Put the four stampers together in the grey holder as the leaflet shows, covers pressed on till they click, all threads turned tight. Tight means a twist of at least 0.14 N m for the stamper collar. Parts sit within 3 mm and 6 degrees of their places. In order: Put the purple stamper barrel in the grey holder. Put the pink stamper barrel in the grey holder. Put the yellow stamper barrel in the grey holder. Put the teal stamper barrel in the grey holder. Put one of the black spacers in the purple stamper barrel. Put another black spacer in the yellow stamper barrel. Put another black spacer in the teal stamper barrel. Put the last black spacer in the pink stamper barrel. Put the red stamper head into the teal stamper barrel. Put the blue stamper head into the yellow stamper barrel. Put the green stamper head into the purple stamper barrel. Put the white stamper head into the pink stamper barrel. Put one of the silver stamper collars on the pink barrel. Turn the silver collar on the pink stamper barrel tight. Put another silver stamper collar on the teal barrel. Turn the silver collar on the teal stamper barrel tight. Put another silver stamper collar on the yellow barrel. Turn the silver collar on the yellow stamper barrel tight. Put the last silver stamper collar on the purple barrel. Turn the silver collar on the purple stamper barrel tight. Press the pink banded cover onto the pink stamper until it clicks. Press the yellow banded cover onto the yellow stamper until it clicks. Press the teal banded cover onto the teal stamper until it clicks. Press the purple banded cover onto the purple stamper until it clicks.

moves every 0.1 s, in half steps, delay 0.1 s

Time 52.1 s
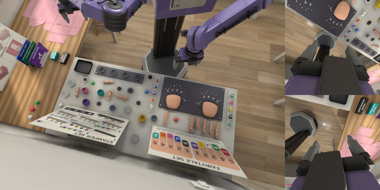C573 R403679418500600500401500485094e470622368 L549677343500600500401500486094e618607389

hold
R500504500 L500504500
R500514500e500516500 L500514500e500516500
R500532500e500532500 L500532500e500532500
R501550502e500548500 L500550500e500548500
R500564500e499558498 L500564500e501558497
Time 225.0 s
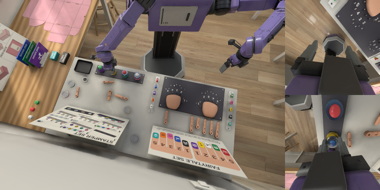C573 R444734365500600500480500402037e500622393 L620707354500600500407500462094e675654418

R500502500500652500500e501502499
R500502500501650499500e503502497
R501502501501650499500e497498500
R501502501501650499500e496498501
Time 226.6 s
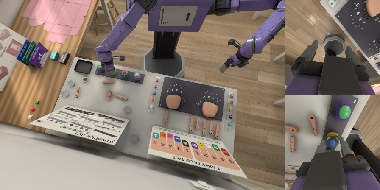C573 R445734365500600501474499597047e501624392 L620707354500600500407500462094e675654418

R500500500499382499500e456470521
R500500500499366499500
R500500500500358500500e463478520
R500498500500356500500e470482515
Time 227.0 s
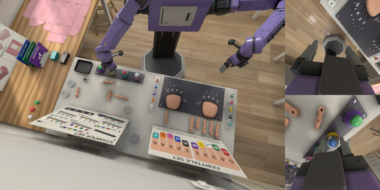C573 R445734365501600500423500564047e493618396 L620707354500600500407500462094e675654418

R500498500500356500500e487492507
R500498500500356500500e497498503
R500500500499356499500e499500501
R500500500499356499500e501502499
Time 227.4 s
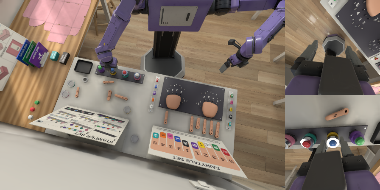C573 R444734365500600500400500500047e491617397 L620707354500600500407500462094e675654418

R500500500500356500500e501502499
R500500500500356500500e501500499
R500500500500356500500e501500499
R500500500500356500500e500500500
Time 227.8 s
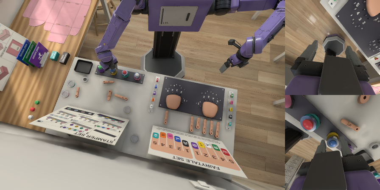C573 R445734365500600500430500429047e491617397 L620707354500600500407500462094e675654418

R500500500500356500500e499498501
R500500500499356499500e500500500
R500500500499356499500e500500500
R499500501499356499500e499500501
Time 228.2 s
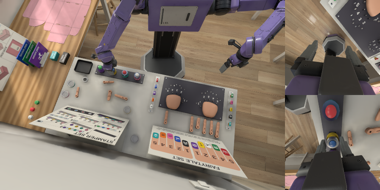C573 R445734365500600500510500401047e491617397 L620707354500600500407500462094e675654418

R500500500500356500500e503500500
R500498500500356500500e501500501
R500498500500356500500e500500500
R500500500499356499500e500500500
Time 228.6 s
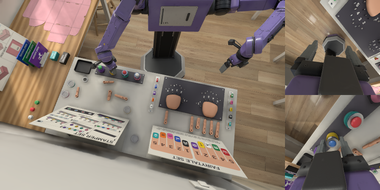C573 R445734365500600501578500437047e491617397 L620707354500600500407500462094e675654418

R500500500499356499500e499500501
R499500501499356499500e501500499
R500500500500356500500e501500499
R500500500500356500500e500498500
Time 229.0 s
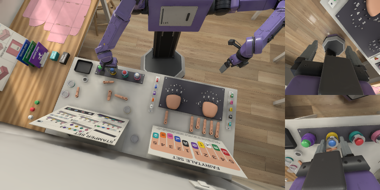C573 R445734365500600500600500501047e491617397 L620708354500600500407500462094e675654418

R500500500500356500500e496498501
R500500500500356500500e500500500
R500498500499356499500e489494506
R500500500500356500500e480490511
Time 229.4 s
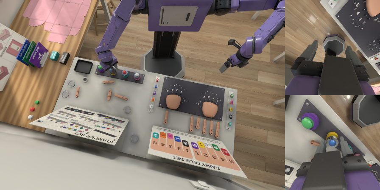C573 R445734365500600500570500572047e491617397 L620707354500600500407500462094e675654418

R500500500501356499500e465486518
R500500500500364500500
R500498500500400500500
R500498500499442499500
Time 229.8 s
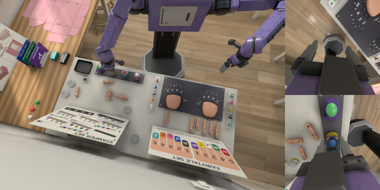C573 R445734365500600500491500600047e485614401 L620708354500600500407500462094e675654418

hold
R500500500
hold
hold
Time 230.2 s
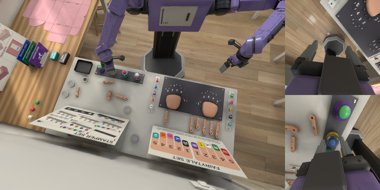C573 R445734365500600500474500596047e483614402 L620707354500600500407500462094e675654418

R499500501500500500460
R500500500500500500460
R500500500501500501490
R500500500501502501490
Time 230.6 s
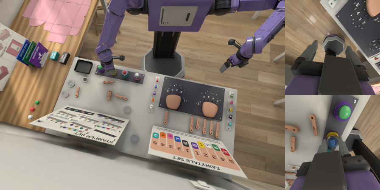C573 R445734365500600500474500596038e483614402 L620707354500600500407500462094e675654418

R500500500500526500490
R499502501500568500500
R499502501500608500500
R500502500501632501500
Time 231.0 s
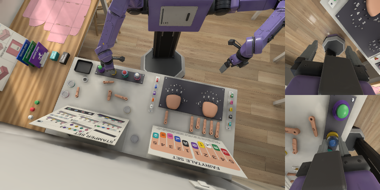C573 R444734365501600500493500600038e487615400 L620707354500600500407500462094e675654418

R501500501501644501500
R501502501501646501500e572542462
R501502501501648501500e550532473
R501502501501648499500e528520483
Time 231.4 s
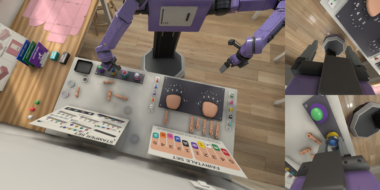C573 R444734365500600500564500577038e498621394 L620707354500600500407500462094e675654418

R501502501501648499500e511510492
R501502501501648499500e506506494
R501502501501648499500e503504497
R503502503501648499500e503504497
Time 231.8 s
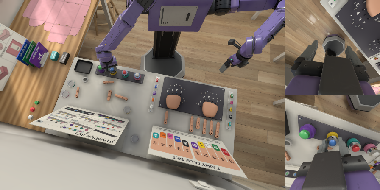C573 R444734365500600500600500507038e500622393 L620707354500600500407500462094e675654418

R503502503500648500500e497498500
R503502503500648500500e496496501
R503502500500648500500e496498501
R503502500501648499500e499500499
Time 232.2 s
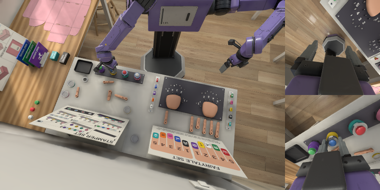C573 R444734365499600500574500433038e500622393 L620707354500600500407500462094e675654418

R503502500501650499500e500502497
R503502500500650497500e499500499
R503502500499650499500e496498501
R503502500500648500500e496498501
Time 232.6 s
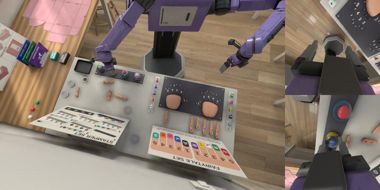C573 R444734365500600500502500400038e500622393 L620707354500600500407500462094e675654418

R503502500500648500500e497498500
R501502499500648500500e499500499
R501502499500648500500e500502497
R501502499500648500500e500502497
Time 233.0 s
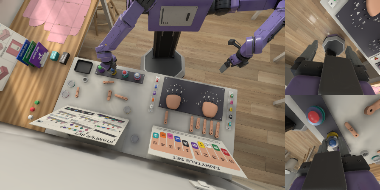C573 R444734365500600500429500430038e500622393 L620707354500600500407500462094e675654418

R501502499500648500500e496498501
R501502499500648500500e493496501
R501502499500648500500e494498503
R501502499499648499500e497500500
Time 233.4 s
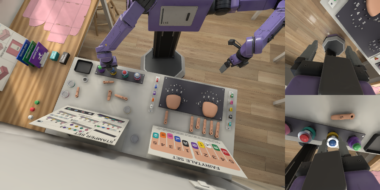C573 R444734365500600501400500503038e500622393 L620707354500600500407500462094e675654418

R500502500500648500500e499502499
R500502500500648500500e500502497
R500502500500628500500e499500499
R500502500500592500500
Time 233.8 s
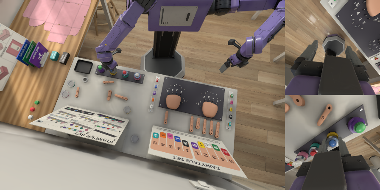C573 R444734365500600500433500574038e500623393 L620707354500600500407500462094e675654418

R500502500500554500510
R500502500500526500509
hold
hold
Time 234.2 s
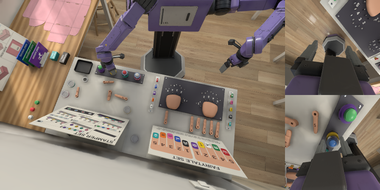C573 R445734365500600500459500591047e500623392 L620707354500600500407500462094e675654418

R500500500500476500500
R500500500500434500500e465476518
R500500500500392500500
R500500500499368499500
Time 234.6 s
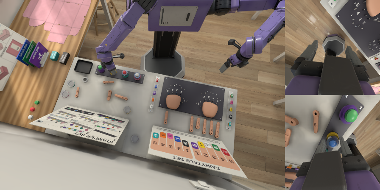C573 R445735365500600500444500583047e497621394 L620708354500600500407500462094e675654418

R500498500499358499500e453472524
R500498500500356500500e474486511
R500498500500354500500e492494503
R500500500500354500500e497498500
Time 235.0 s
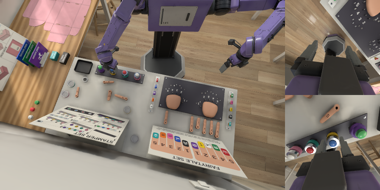C573 R444734365500600500402500521047e491617397 L620707354500600500407500462094e675654418

R500500500500354500500e500500500
R500500500500354500500e499500501
R500500500500354500500e503502500
R500500500500354500500e501502499
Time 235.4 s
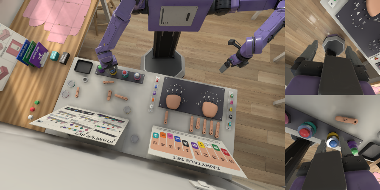C573 R444734365500600500417500445047e491617397 L620708354500600500407500462094e675654418

R500500500500356500500e500500500
R500500500500356500500e501500499
R500500500499354499500e500500500
R500500500499354499500e500500500
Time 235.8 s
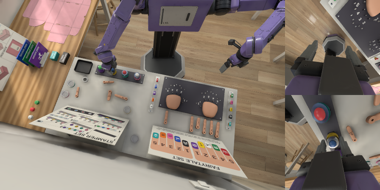C573 R445734365500600500481500402047e491617397 L620707354500600500407500462094e675654418

R500500500500354500500e500500500
R500500500500354500500e499498501
R500500500500354500500e503500500
R500500500500354500500e500500500
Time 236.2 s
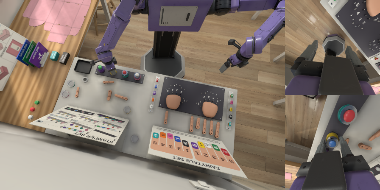C573 R445734365500600500557500418047e491617397 L620707354500600500407500462094e675654418

R499498501500354500500e499500501
R499498501500354500500e500500500
R500500500499354499500e499500501
R500500500499354499500e500500500
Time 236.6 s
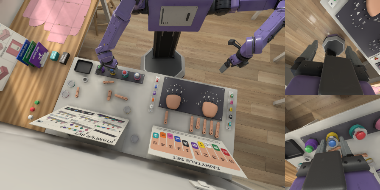C573 R444734365500600500599500484047e491617397 L620707354500600500407500462094e675654418

R500500500500354500500e500500500
R500500500500354500500e497498500
R500500500500354500500e501500499
R500500500501356499500e492496503
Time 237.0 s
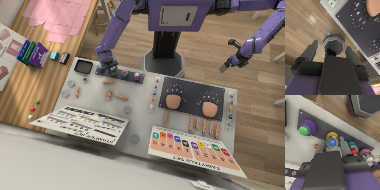C573 R445734365500600500580500559047e491617397 L620707354500600500407500462094e675654418

R500500500501356499500e484494507
R500500500500354500500e467486515
R500500500499378499500
R500500500499420499500
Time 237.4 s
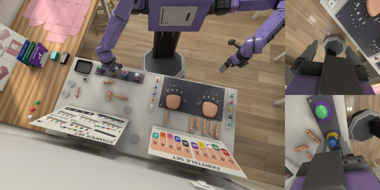C573 R445734365500600500514500599047e487615399 L620708354500600500407500462094e675654418

hold
R500500500
hold
hold
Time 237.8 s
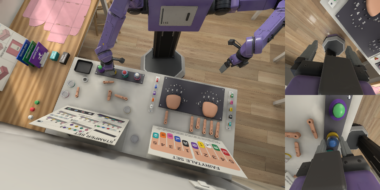C573 R445734365500600500489500599047e484615400 L620707354500600500407500462094e675654418

R500498500500500500460
R500500500500500500460
R500500500500500500460
R500500500500500500490
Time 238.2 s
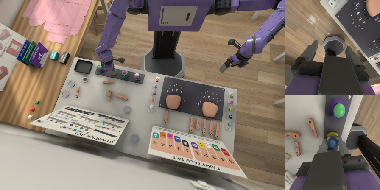C573 R444734365500600500489500599038e485614400 L620707354500600500407500462094e675653418

R500500500500508500490
R500500500501546501490
R499500501501588501500
R500502503501624501500
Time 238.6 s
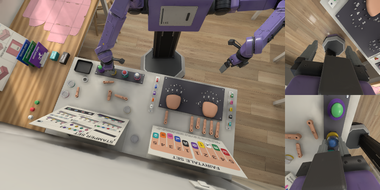C573 R444734365500600500501500600038e485615400 L620707354500600500407500462094e675653418

R500502503501640501500
R501502501501646501500
R501502501500648500500e545530478
R501502501500648500500e523516489
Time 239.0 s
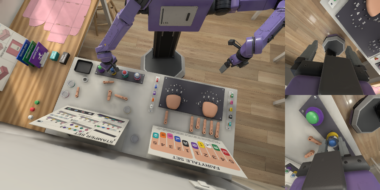C573 R444734365500600500568500573038e496620394 L620708354500600500407500462094e675653418

R501502501501650499500e506506497
R501502501501650499500e501504499
R501502501501650499500e501504499
R501502501501648499500e500502497
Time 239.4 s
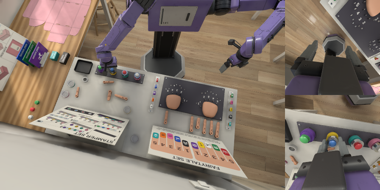C573 R444734365500600500600500490038e499622393 L620707354500600500407500462094e675654418

R503502503501648499500e496498499
R504502501501648499500e496498499
R504502501500648500500e497498500
R503502500500648500500e500500500
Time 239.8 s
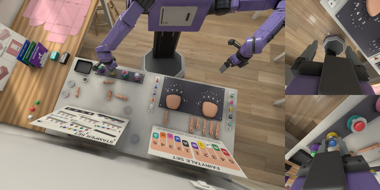C573 R444734365500600500562500421038e499622393 L620707354500600500407500462094e675654418

R503502500500650500500e500502500
R503502500499650499500e494500500
R503502500499650499500e494498500
R503502500499648499500e494498500
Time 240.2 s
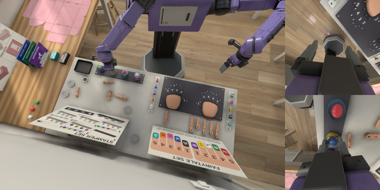C573 R444734365500600500485500401038e500622393 L620707354500600500407500462094e675654418

R501502499500648500500e496500499
R501502499501648499500e499502499
R501502499501650499500e500502497
R501502499500648500500e500502497
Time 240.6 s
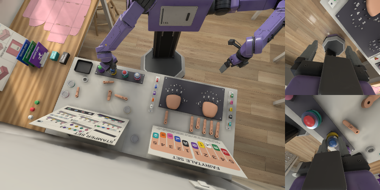C573 R444735365500600501418500443038e500623393 L620708354500600500407500462094e675654418

R501502499500648500500e496496501
R501502499500648500500e493496501
R501502499500650500500e494498503
R500502500500650500500e497500500
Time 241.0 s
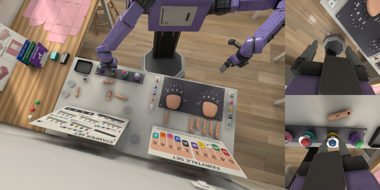C573 R444735365500600501400500510038e499623393 L620707354500600500407500462094e675654418

R500502500500648500500e500502497
R500502500500648500500e500502497
R500502500500642500500e503504497
R500502500500610500500e506504497
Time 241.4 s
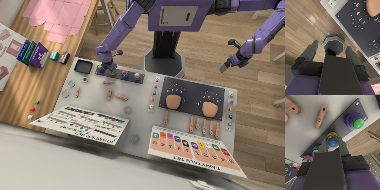C573 R444735365500600500439500579038e500623393 L620707354500600500407500462094e675654418

R500502500500570500510
R500502500500536500509
R500502500500508500500
R500500500500468500500
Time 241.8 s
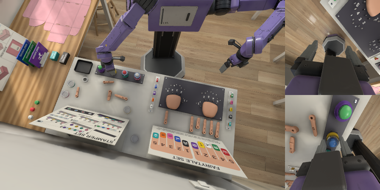C573 R445735365500600500475500597047e501624392 L620707354500600500407500462094e675654418

R500498500500428500500e463474517
R500498500500398500500
R500498500499382499500e456472521
R500500500499374499500
